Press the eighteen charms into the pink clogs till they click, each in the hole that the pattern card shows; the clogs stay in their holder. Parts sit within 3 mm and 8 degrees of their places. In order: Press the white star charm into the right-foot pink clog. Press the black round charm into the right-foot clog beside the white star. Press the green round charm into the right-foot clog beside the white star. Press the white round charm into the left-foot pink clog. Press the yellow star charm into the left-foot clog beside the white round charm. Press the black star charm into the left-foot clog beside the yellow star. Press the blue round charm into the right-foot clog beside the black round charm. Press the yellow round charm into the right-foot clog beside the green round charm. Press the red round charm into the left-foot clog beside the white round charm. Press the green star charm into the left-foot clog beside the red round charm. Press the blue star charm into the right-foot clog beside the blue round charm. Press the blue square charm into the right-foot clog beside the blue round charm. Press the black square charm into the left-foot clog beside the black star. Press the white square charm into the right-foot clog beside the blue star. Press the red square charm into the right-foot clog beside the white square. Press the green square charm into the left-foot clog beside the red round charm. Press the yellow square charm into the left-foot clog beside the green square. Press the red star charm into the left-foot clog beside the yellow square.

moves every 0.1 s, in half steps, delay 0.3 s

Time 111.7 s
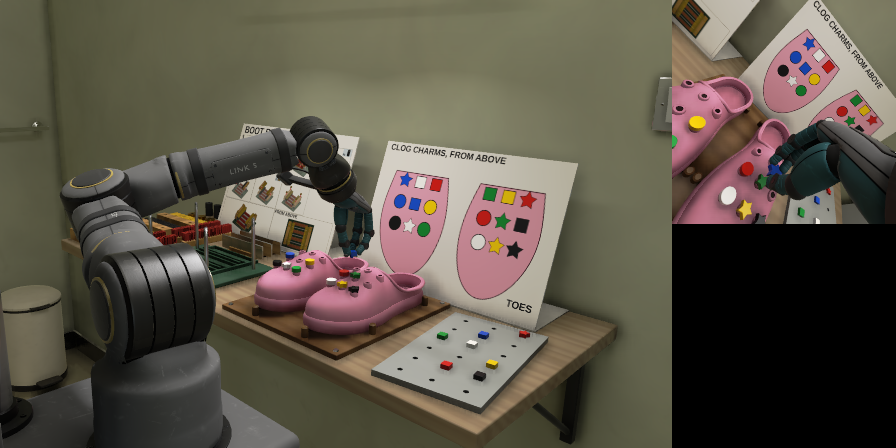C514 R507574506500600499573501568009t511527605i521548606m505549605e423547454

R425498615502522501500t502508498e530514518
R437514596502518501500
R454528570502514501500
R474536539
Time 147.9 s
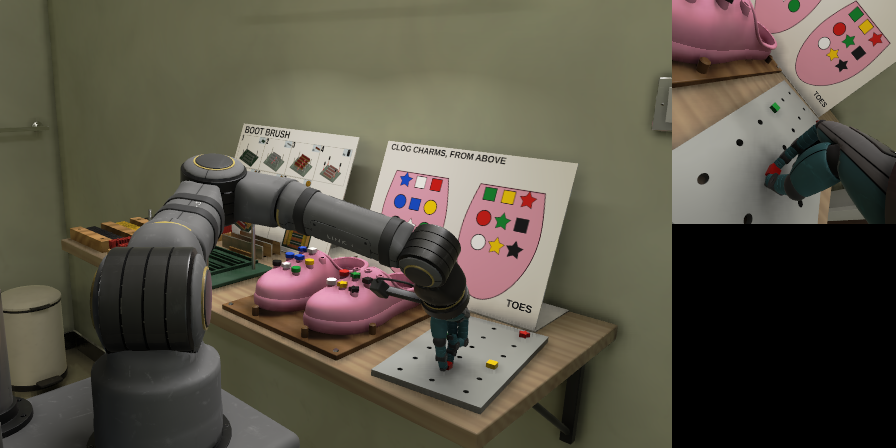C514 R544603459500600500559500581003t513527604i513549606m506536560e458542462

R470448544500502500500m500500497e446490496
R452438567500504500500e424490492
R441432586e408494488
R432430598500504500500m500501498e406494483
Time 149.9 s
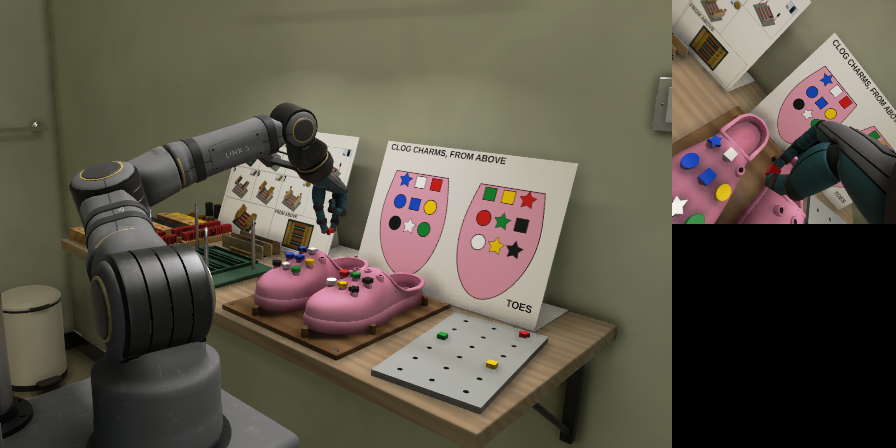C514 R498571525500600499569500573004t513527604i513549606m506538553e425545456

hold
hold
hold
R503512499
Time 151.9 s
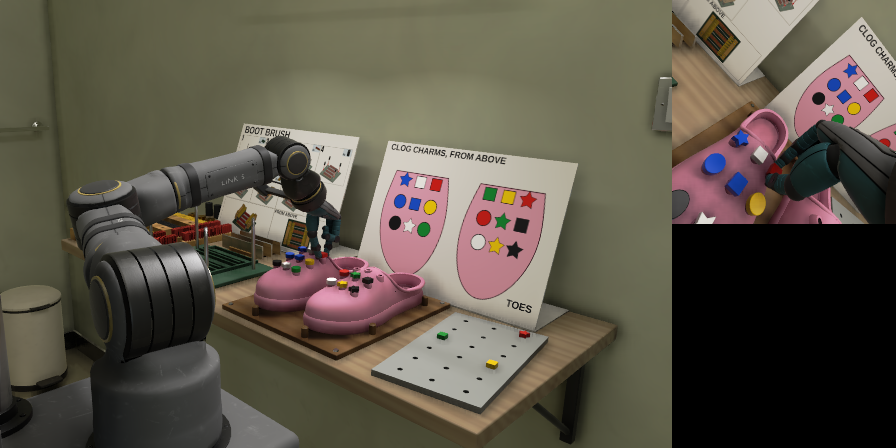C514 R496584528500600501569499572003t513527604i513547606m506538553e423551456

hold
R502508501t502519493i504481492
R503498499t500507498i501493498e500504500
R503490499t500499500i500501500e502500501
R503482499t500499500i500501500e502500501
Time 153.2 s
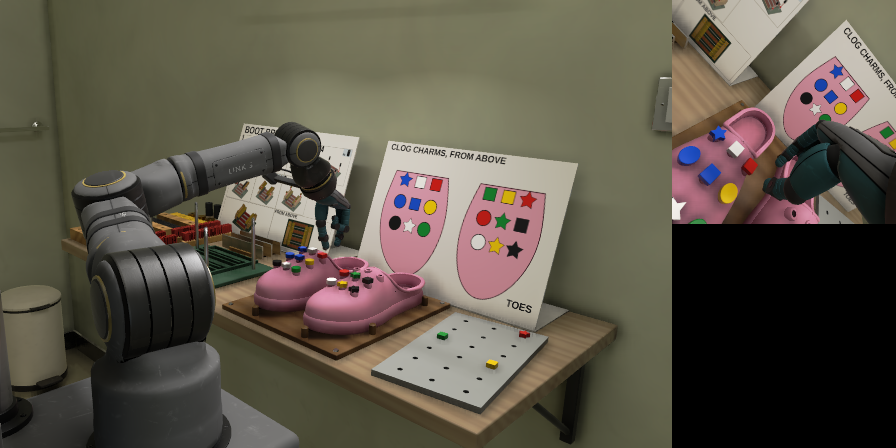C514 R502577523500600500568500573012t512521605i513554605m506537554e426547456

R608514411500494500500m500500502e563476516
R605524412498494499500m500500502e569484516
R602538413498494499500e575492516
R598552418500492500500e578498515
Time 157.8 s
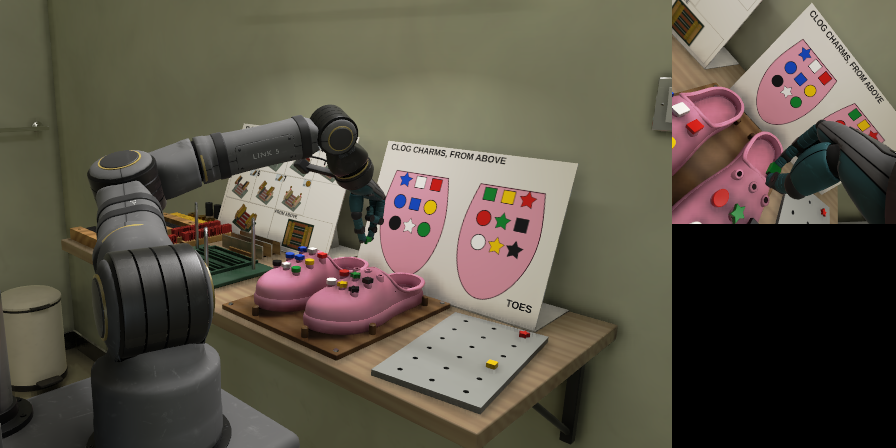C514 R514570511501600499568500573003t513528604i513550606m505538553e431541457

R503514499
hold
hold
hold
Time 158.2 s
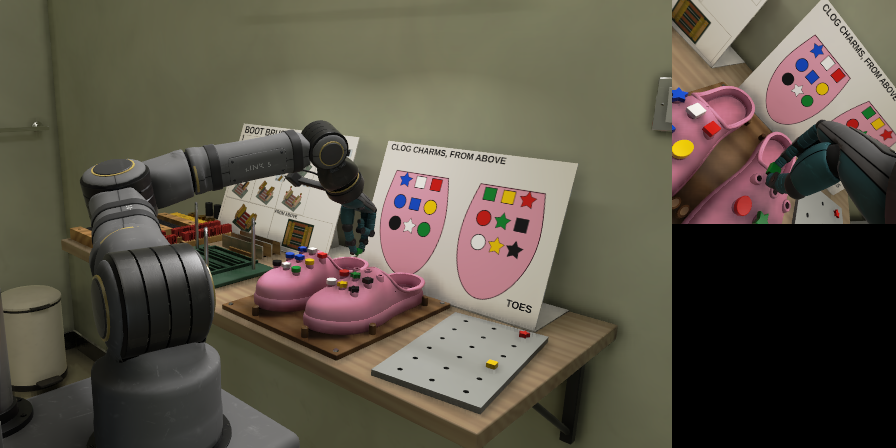C514 R512577513500600500569500572003t513528604i513550606m505538553e428544457

R501512498
R501524498
R501530498e497520503
R503526499e496514500
R503520499e497514501
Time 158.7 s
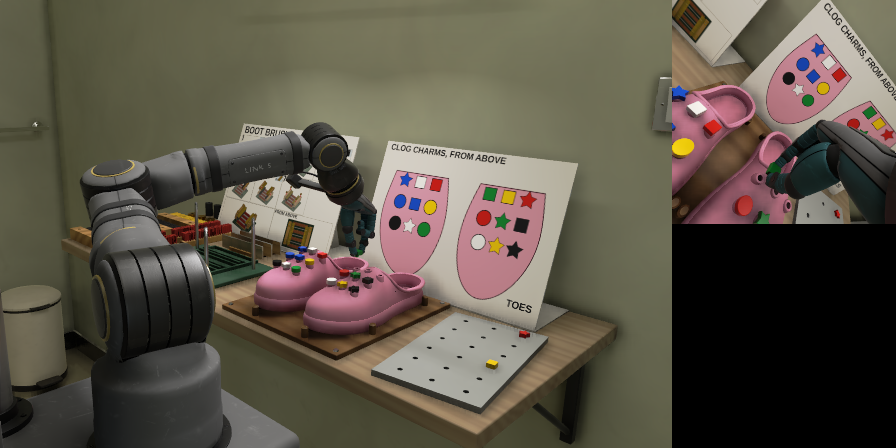C514 R512577513500600500569500572003t513528604i513550606m505538553e428544457

R503514499
R503508499
hold
R503502499
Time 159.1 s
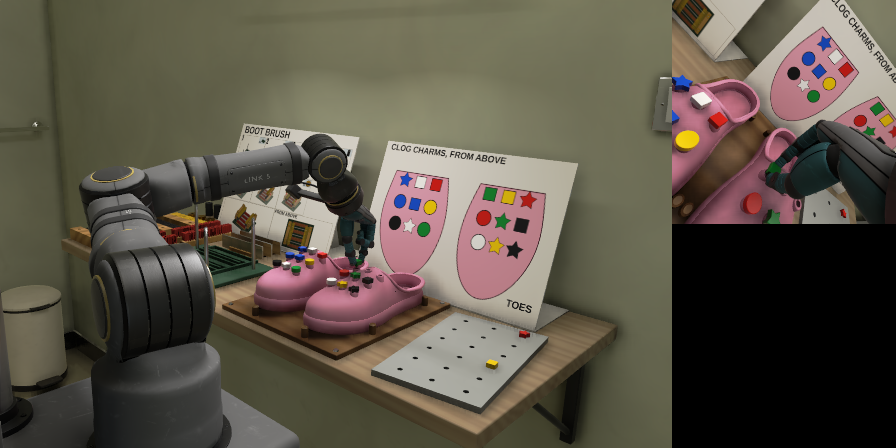C514 R512582513500600500569500572003t513528604i513550606m505538553e427547457

hold
hold
hold
R501504498t502511497i502489496
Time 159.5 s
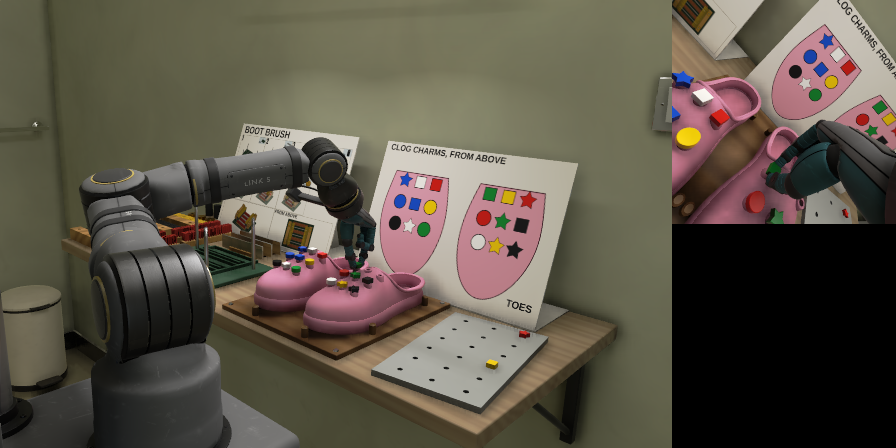C514 R512583513500600500569500572003t513528604i513550606m505538553e427547457

R501506498t503519493i504482492m500500501
R501512498t504524490i505477489
R502516501i502477489
R500522500t506523490i498477488
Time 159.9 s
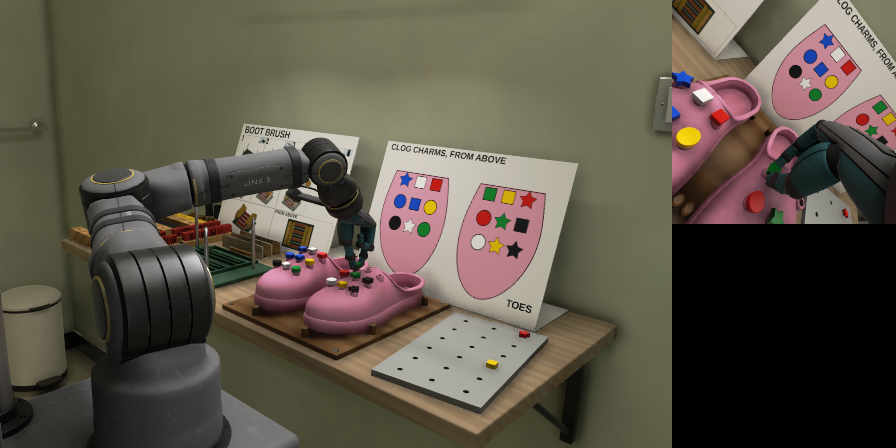C514 R512583513500600500569500572003t513528604i513550605m505538553e427547457

R503526499t508524490i502477489m500500499
Rt509524490i503478489
hold
hold
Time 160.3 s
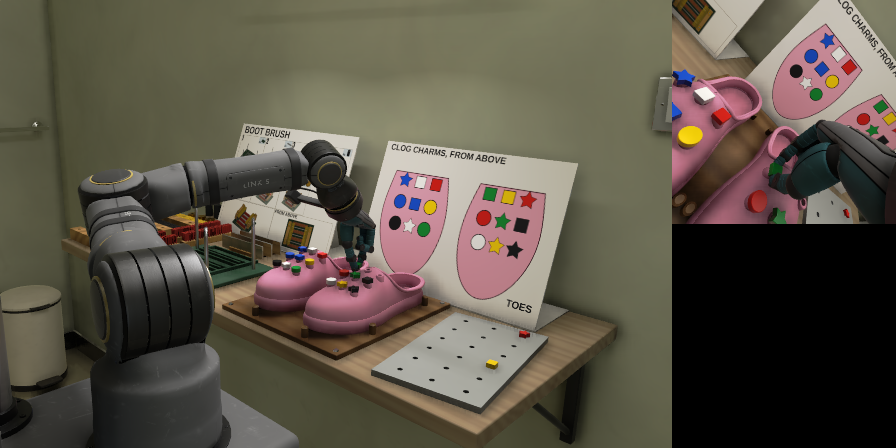C514 R512584513500600500569500572001t509529604i515549605m505538554e427548457

R503508499t507519493i502483493
R503498497t503506498i501494498
R503490497t500499500i501500500
R503482497t500499500i501501500
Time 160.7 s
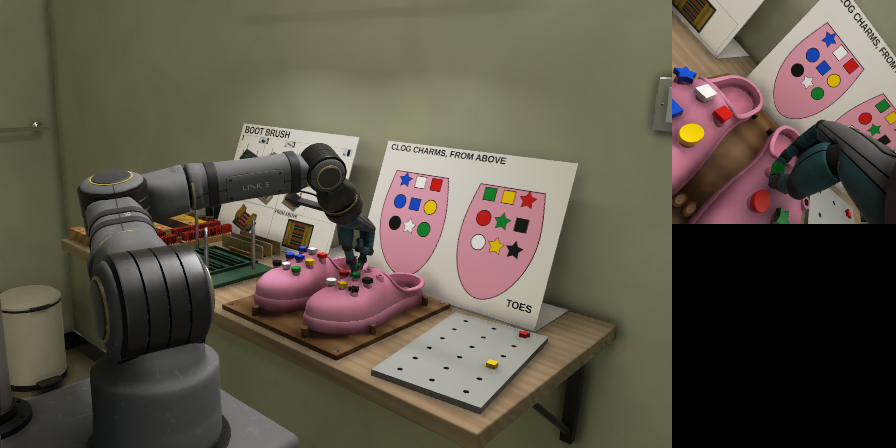C514 R512585513500600501569499573001t509529604i514549605m505538553e427548457

R507466492t500499500i500502500
R515452484t501499500i500502500e510482502
R539452461500498500500t501494500i500505500m500500502e523478507
R563464437500496500500t502495500i499504500m500500505e535472509
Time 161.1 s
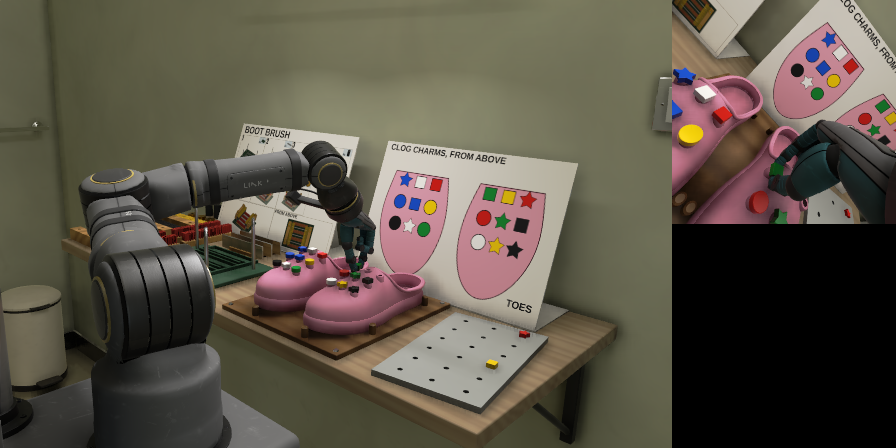C514 R512584513500600500569500573004t509527604i514551605m505538553e427547457

R585484415500494500500t502496500i499504500e547468512
R593502405500492500500t502498500m500500505e557470514
R594518401500492500500t502499500m500501503e565476515
R594528401500492500500m500500502e573484516
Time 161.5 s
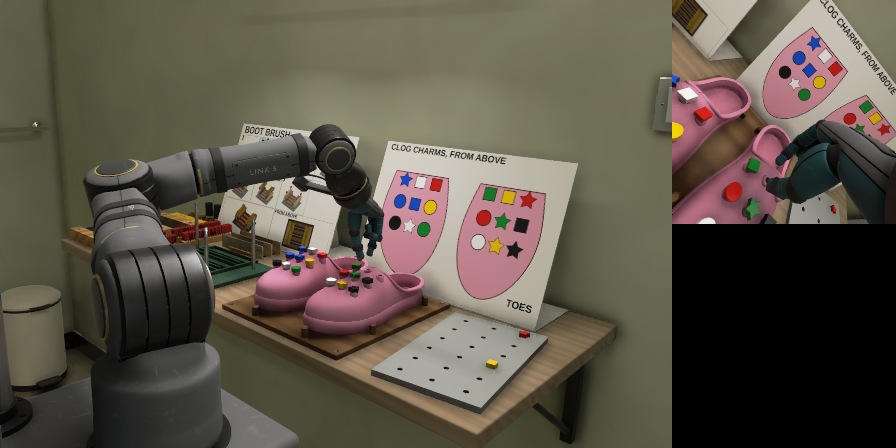C514 R516577508500600500568500573010t510523604i514555605m505537554e430544457

R594536401500494500500t501500500m500500502e580486514
R593540403500494500500e587492512
R593546405500494500500m500500502e593494508
R590550406500494500500e598502506
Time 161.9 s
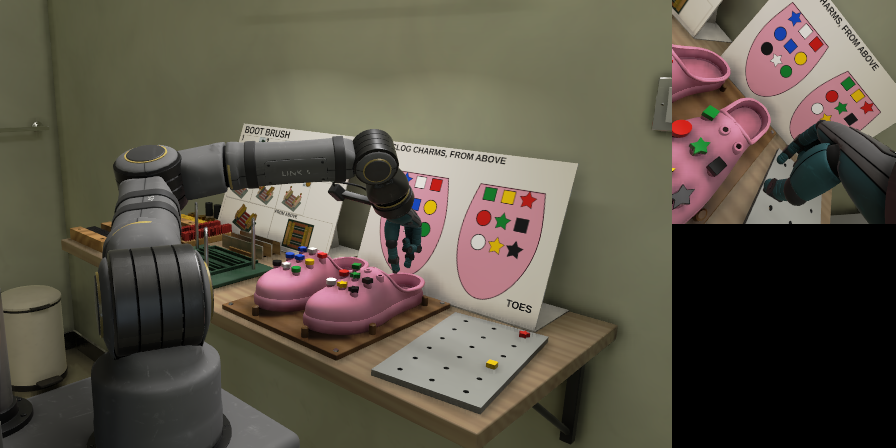C514 R531578492500600500565500576013t512522604i513557605m505538559e440539459

R587556407500494500500e603508501
R584558410500494500500e602514497
R573562423m500499501
R559560437500496500500
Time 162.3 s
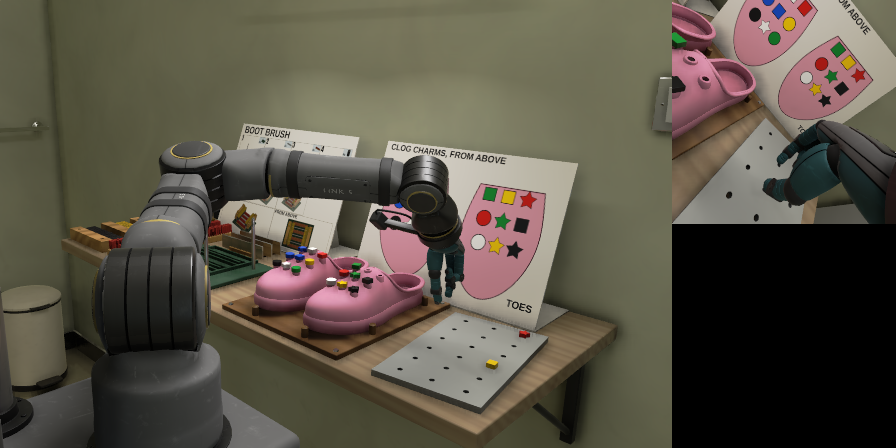C514 R546586477500600500562500578013t512522604i513557605m505537561e455538461

R539554461
R521546478
R509538493
R503530497
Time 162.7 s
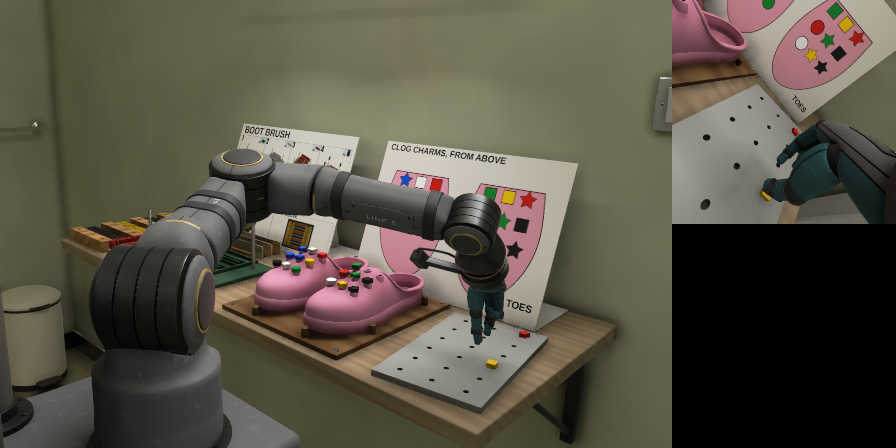C514 R558596463499600500560500580012t512522604i513557605m506537562e470540460

hold
hold
hold
Rt500502500i499498500
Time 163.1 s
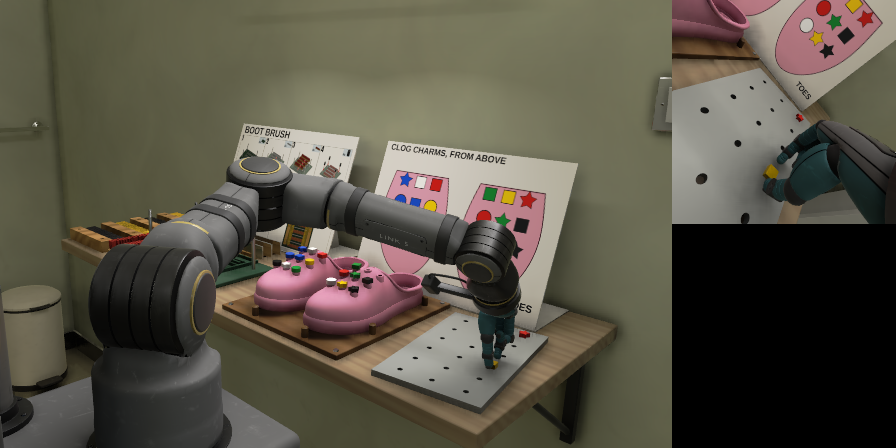C514 R561603461499600500559500581012t512522604i513557605m506536562e475543459

R500502500t501505500i500496500
Rt500505500
R501504498t500504500i500495500
Rt500504500i501495500
Rt500499500i501495500
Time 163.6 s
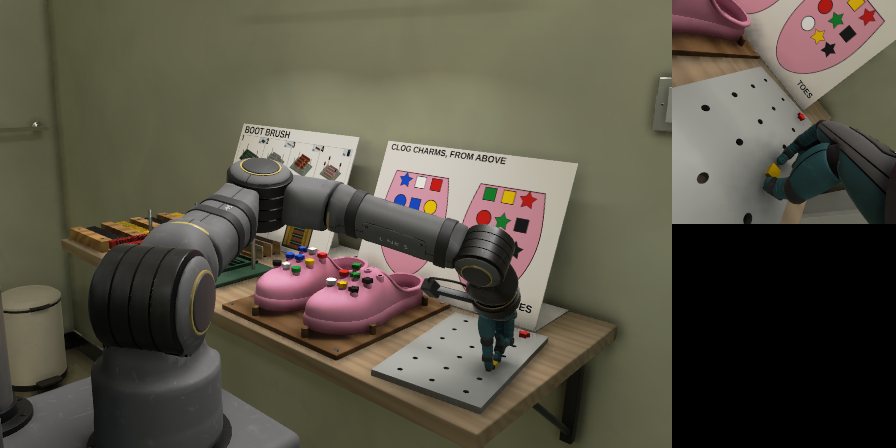C514 R561603461500600500559500581009t513524604i513556605m506536562e475543459

Ri501494500
Ri501494500
Ri501493500
Ri501492499
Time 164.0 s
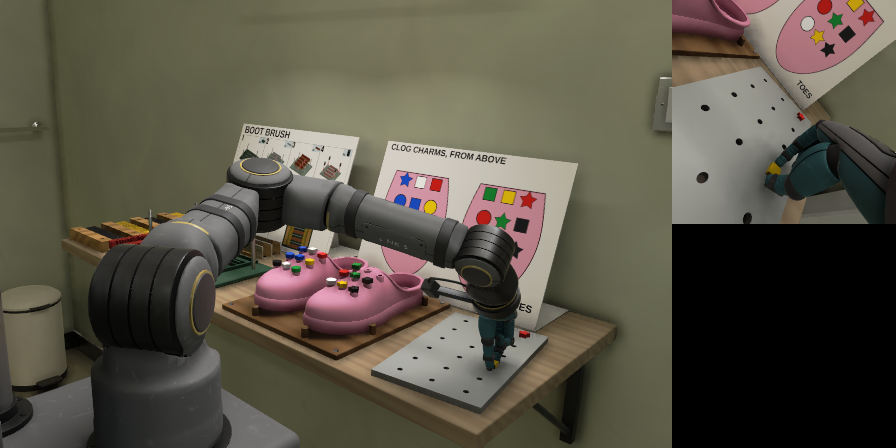C514 R561603461500600500559500581006t513526605i513552606m506536562e475543459

Rt500501500
Rt501506499i501492497m500500499
Rt501510497i501490496m500500497
hold
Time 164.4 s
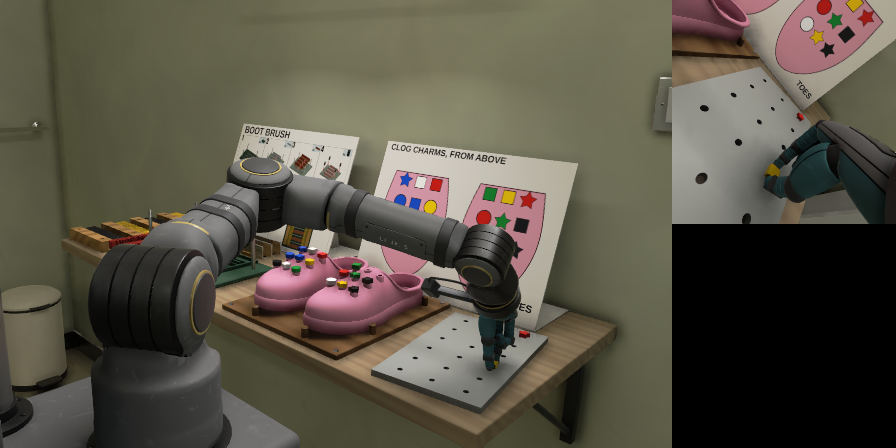C514 R561603461500600501559500581006t513524605i514549607m506536562e475543459

Rt501510498i502490497m500500497
Rm500500497
R498502499
R498494499m500500497
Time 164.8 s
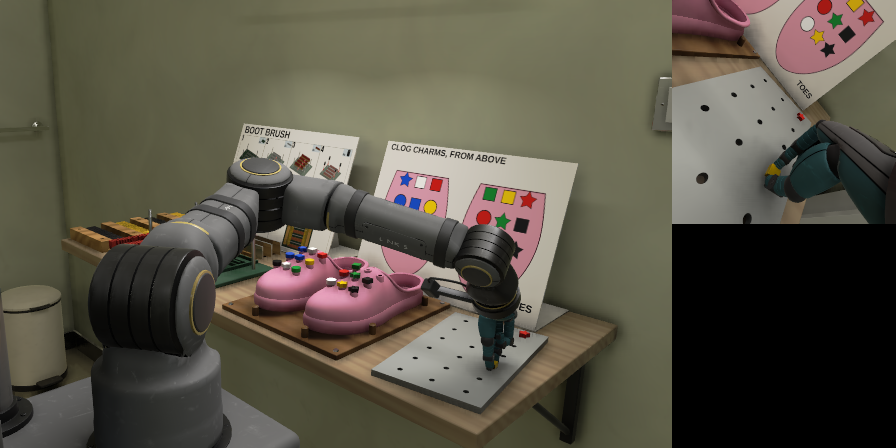C514 R561603461500600500559500581004t513526604i513548606m506536560e475543459

R495480502e493500502
R486466514
R474454528500502500500i501489496m500500498
R452444552500504500500
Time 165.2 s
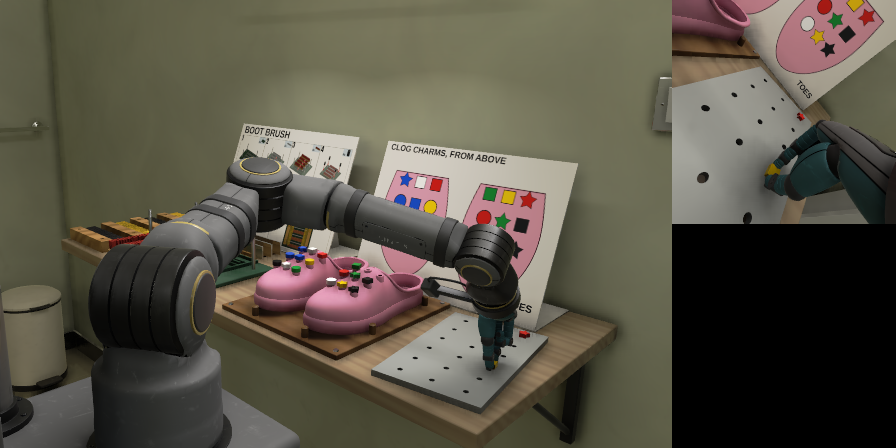C514 R561603461500600500559500581004t513526605i514548606m506537556e474543459

R434436571500506500500e411476508
R420434585500506500500i501490497m500501498e397480505
R413434591500508500500e390488500
R413438593500508500500e397494494
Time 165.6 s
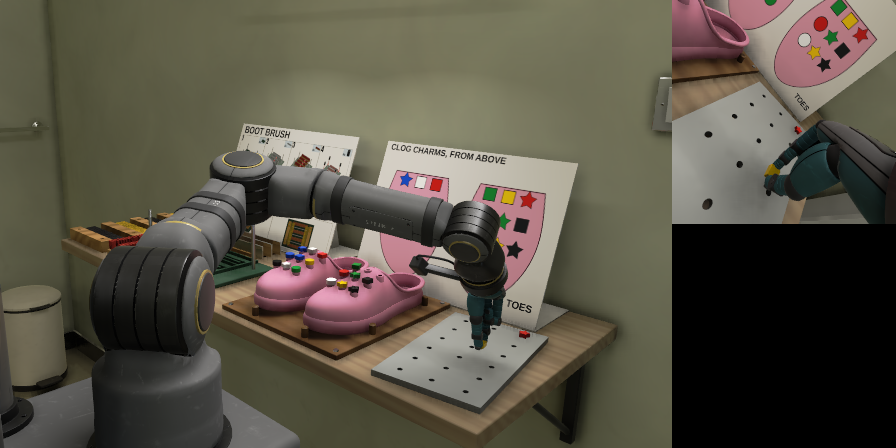C514 R556596466500600500560500580004t513525605i514547606m506537554e469541460

R412440595500508500500e403498490
R411444596500506500500e413504488
R409446596500506500500e420504484
R409452598500506500500e429508483
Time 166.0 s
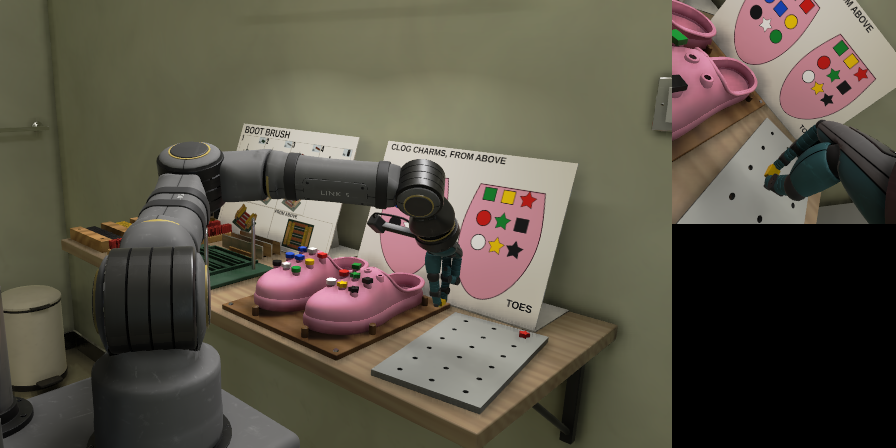C514 R542585481500600500564500577004t513526605i513547606m506538553e452538461

R409456596502508501500e437512484
R420468585e453514488
R437484568502506501500
R461504541
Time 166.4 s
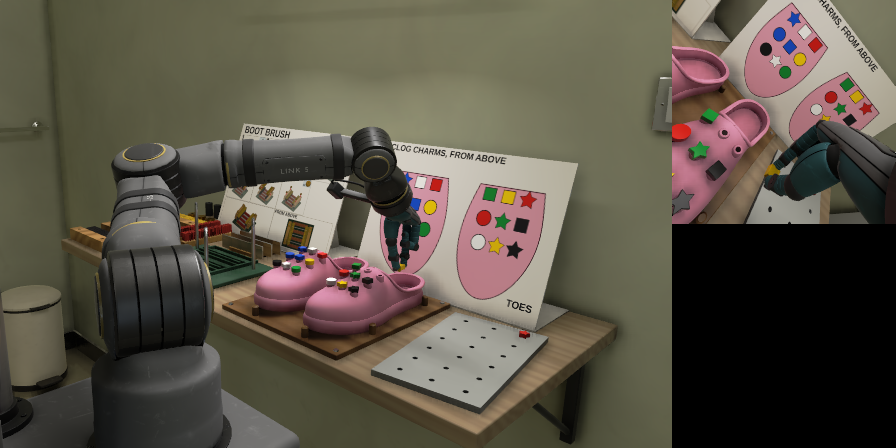C514 R527576497500600500566500575004t513526605i513547606m506538553e438539459

R481518521
R495520507
hold
hold
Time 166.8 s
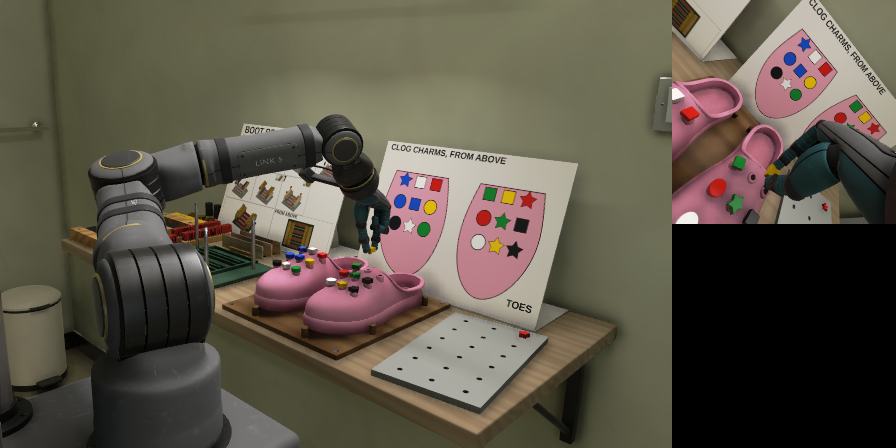C514 R517574508500600500569500573004t513526605i513547606m506538553e431541457

hold
hold
R504512500
R504524500
R504530500
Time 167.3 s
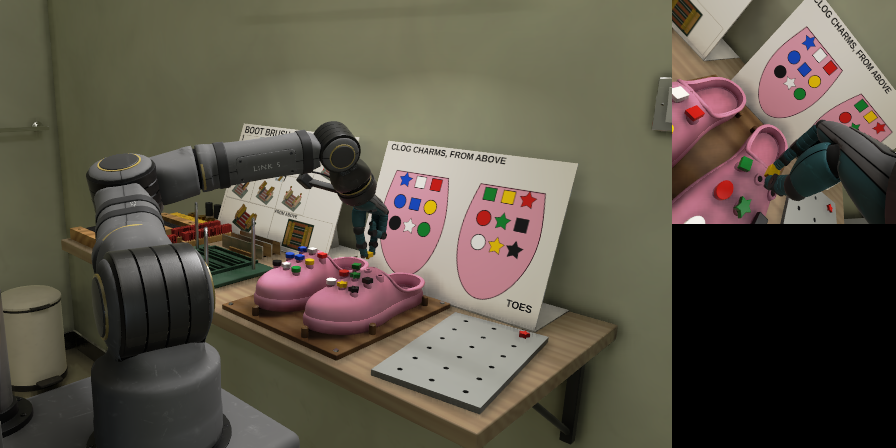C514 R517576509500600500569500573004t513526605i513547606m506538553e430542457

R504528500
R503520499
R503514499
hold
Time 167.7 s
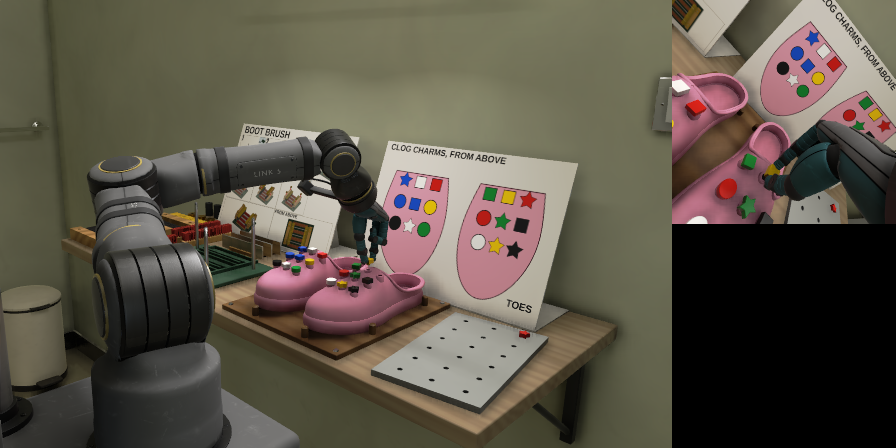C514 R517580509500600500569500573004t513526605i513547606m506538553e430543457

hold
hold
R500504500t501513496i502489496
R500508500t502520492i504481491m500500501
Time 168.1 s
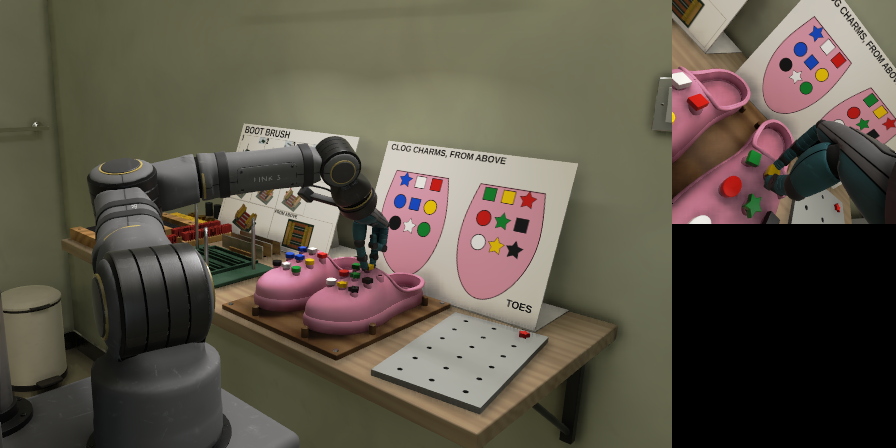C514 R517582509500600500569500572004t513525605i513547606m506538553e430544457

R500514500t503526489i505476488e499512502
R503518499
R503522499t503525489
R503526499497500501500m500500499
R502526501
